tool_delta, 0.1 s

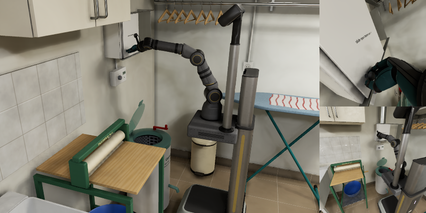R -209 355 1904, -89 39 23, 29 12 95, 14, tips 13 28 103, 19 56 106, 3 53 106. Camera 1683, 0 37 93, 100 -1 0

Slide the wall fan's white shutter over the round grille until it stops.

R500498499500500500505t500494501i500503499m500505499
